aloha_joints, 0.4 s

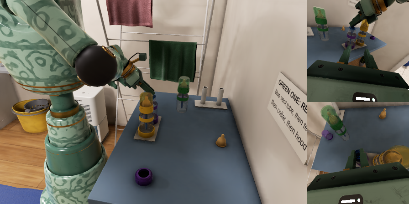R joints 54 32 -100 120 34 -103 -52, 398 -90 150, 70 3 -72, 5 -100 0, 13. L joints -29 20 -22 109 115 -32 79, 260 44 123, 56 -81 -16, -82 -57 0, 40. Torso joints 455. Base. Camera 347 -817 502, 7 87 -48, 100 -8 2
[-0.498, 0.342, -0.388, 1.908, 2.002, -0.562, 1.388, 0.36, 0.945, 0.553, -1.743, 2.094, 0.594, -1.805, -0.901, 0.12, 0.455, 0.000, 0.000, 0.000]

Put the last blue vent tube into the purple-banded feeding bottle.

[-0.497, 0.342, -0.388, 1.908, 2.002, -0.563, 1.388, 0.36, 0.943, 0.551, -1.748, 2.081, 0.584, -1.792, -0.903, 0.08, 0.455, 0.000, 0.000, -0.001]
